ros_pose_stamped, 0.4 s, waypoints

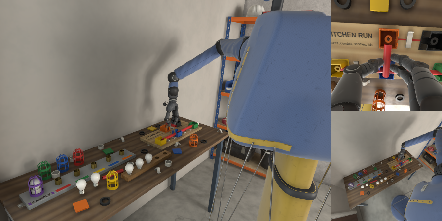R 542 -617 97, 0 0 -100, -46 -89 0, 15, tips 0 -19 176, 15 19 178, -15 19 177. Base. Camera 239 963 744, 20 -92 -32, -97 -23 5
pose: {position: {x: 0.5421, y: -0.6166, z: 0.0974}, orientation: {x: -0.971, y: 0.238, z: -0.002, w: 0.002}}
gripper: {position: 0.0151}
thumb: {thumb_x: 0.0000, thumb_y: -0.0190, thumb_z: 0.1757}
index: {index_x: 0.0152, index_y: 0.0186, index_z: 0.1775}
middle: {middle_x: -0.0152, middle_y: 0.0187, middle_z: 0.1773}
base: {forward: 0.0000, left: 0.0000, turn_left: 0.000}

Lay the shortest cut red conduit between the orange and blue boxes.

pose: {position: {x: 0.5411, y: -0.6186, z: 0.0793}, orientation: {x: -0.972, y: 0.236, z: -0.001, w: -0.001}}
gripper: {position: 0.0003}
thumb: {thumb_x: 0.0000, thumb_y: -0.0117, thumb_z: 0.1731}
index: {index_x: 0.0152, index_y: 0.0130, index_z: 0.1757}
middle: {middle_x: -0.0152, middle_y: 0.0133, middle_z: 0.1755}
base: {forward: -0.0001, left: -0.0001, turn_left: -0.001}
